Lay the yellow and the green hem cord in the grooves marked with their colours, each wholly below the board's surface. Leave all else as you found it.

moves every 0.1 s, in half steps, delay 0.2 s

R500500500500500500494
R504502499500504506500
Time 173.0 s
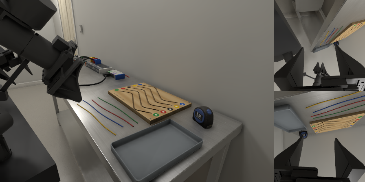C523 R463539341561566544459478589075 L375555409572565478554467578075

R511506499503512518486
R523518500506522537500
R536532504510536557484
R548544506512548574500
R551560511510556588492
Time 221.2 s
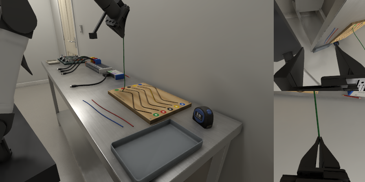C523 R488509428551557565431481570003 L375555409572565478554467578075

R525468484
R519472485
hold
R513470485
R513466485507504490500
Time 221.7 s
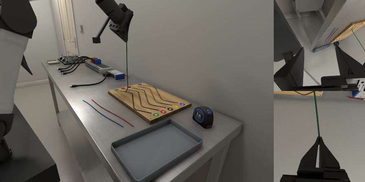C523 R491510427552556564433481572003 L375555409572565478554467578075

R510464486
hold
hold
R511468484509506492500
R515472484510508493500
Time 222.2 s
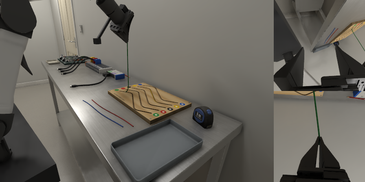C523 R491510427553556564433481572003 L375555409572565478554467578075

R523476480510510495500
R530480477512512495500
R532482476514512496500
R530488475514512496500
R524490474514510496500
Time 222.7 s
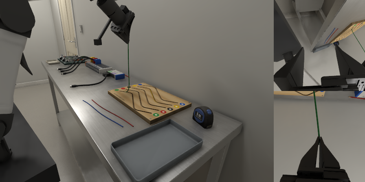C523 R493511426554555563434481573003 L375555409572565478554467578075

R518486474514510496500
R512482474
R505480474516506494500
R499478475
R495480474516504494500
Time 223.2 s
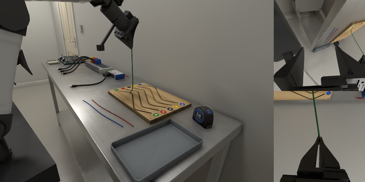C523 R496517421556556561438480576003 L375555409572565478554467578075

R492480477
R492480479516502496500
R489482480
R487484480513502498500
R483486478
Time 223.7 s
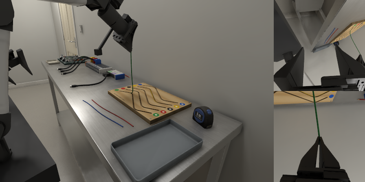C523 R495520416558555560440478577003 L375555409572565478554467578075

R483490478513502500500
R488494476513504500500
R497500476511506499500
R509512476510508501500
R521524477508510502500
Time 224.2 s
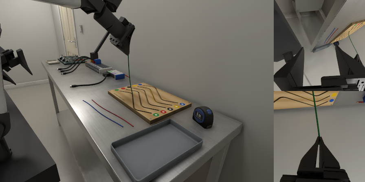C523 R492523413558556560441477578003 L375555409572565478554467578075

R530530475507512504500
R533528472507512504500
R530516469508512500500
R523508465511512499500
R513510462511510499500
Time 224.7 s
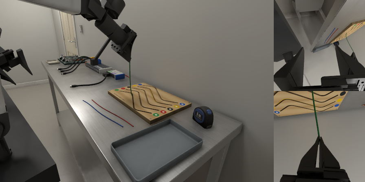C523 R496530407560558556447476581003 L375555409572565478554467578075

R507510460511510499500
R505506462511510499500
R506506464513510500500
R508508467513510500500
R506514464511510499500
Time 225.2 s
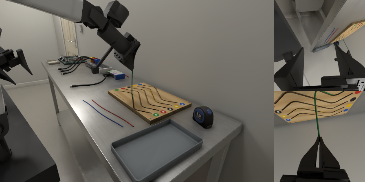C523 R498538399562560551454476585003 L375555409572565478554467578075

R506514466511510499500
R507512469511510499500
R507504475511508497500
R508496481512508495500
R505486489
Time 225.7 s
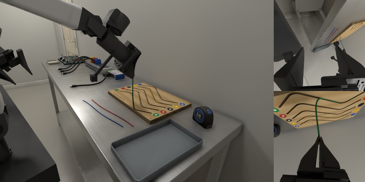C523 R499544393563562547459475588003 L375555409572565478554467578075

hold
hold
hold
hold
hold
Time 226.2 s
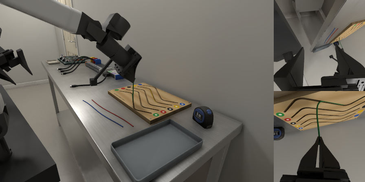C523 R500546391564561546461474588003 L375555409572565478554467578075

R504484493507504496500
R506488487507506496500
R509496478509510496500
R509506467509516496500
R509512461511518499500
R512514460511522497500
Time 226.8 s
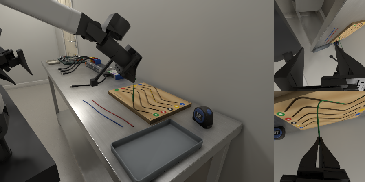C523 R500548388565561545464473589003 L375555409572565478554467578075

R515510463512522495500
R517508463514522496500
R516504465512522493500
R516502465512522493500
R516504467512520493500
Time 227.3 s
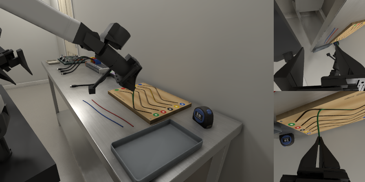C523 R500554383567563541473470591003 L375555409572565478554467578075

R519508470512520495500
R523522471509520498500
R524534474508518500500
R528538477506518502500
R531542480506518502500
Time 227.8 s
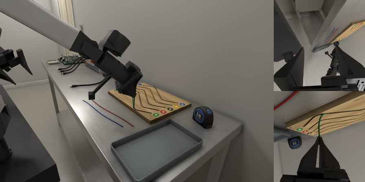C523 R502558379569561538480466592003 L375555409572565478554467578075

R539530488506516500500
R545514494509516496500
R549508496
R549508497509514496500
R548510499507514496500
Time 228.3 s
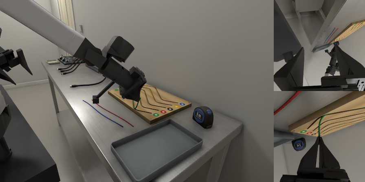C523 R506563377571561535486463592003 L375555409572565478554467578075

R546510501507512496500
R539512501507512496500
R532520497506510495500
R525526493503510497500
R518534489502510501500
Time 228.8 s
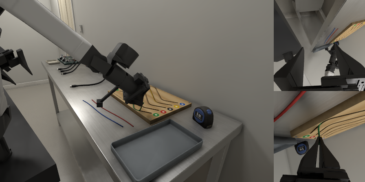C523 R509567377571562534490461592003 L375555409572565478554467578075

R512532487
R507530483
R504526485499508502500
hold
R504522487499506502507
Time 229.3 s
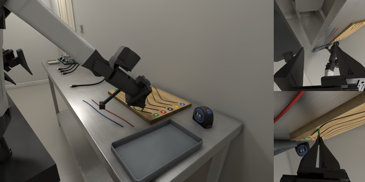C523 R510569377572561534490460591003 L375555409572565478554467578075

R505518489
R505516489
R514510489499508502500
R524504488
R532502484497510503500
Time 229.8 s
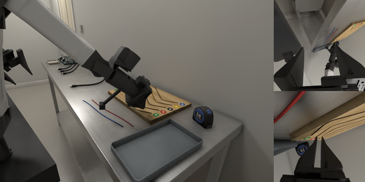C523 R511569377572561534490460591010 L375555409572565478554467578075

R539500480497512503500
R542492479497512503500
R540486478499512504500
R533458478500512500500
R528428481501510496500
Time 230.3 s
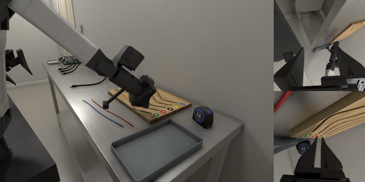C523 R516566375573560532493460591010 L375555409572565478554467578075

R514408481
R496396478501508498508
R465400463500508500500
R434414447499508504512
R407432433
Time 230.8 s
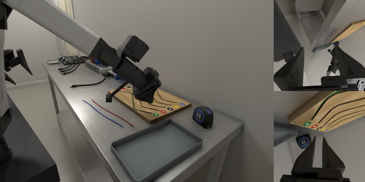C523 R517556374574560531494460591018 L375555409572565478554467578075

R386454425495510509503
R369488422
R370506425
R383514430494510515500
R400518436
